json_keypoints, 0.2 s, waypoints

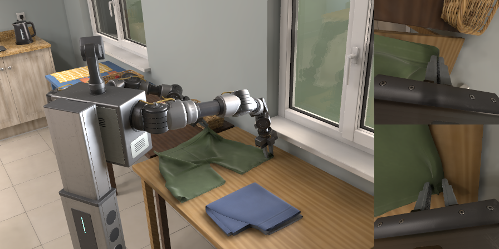R 645 -519 779, 18 -10 -98, 87 -46 20, 24. L 698 -133 854, 55 -29 -78, 69 -37 62, 3. Base. Camera -1107 -1103 1836, 77 47 -43, 48 -87 -8
{"right": {"points": [623.5, -507.4, 896.1, 625.7, -509.0, 774.1, 663.6, -529.0, 782.9]}, "left": {"points": [631.5, -98.1, 947.4, 705.8, -137.1, 860.8, 689.8, -128.6, 846.4]}, "base": [0.0, 0.0, 0.000]}

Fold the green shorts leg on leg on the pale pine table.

{"right": {"points": [623.0, -508.4, 893.8, 625.9, -510.6, 771.9, 663.5, -530.4, 780.9]}, "left": {"points": [632.0, -98.4, 947.2, 705.2, -136.8, 859.6, 691.4, -129.5, 847.2]}}
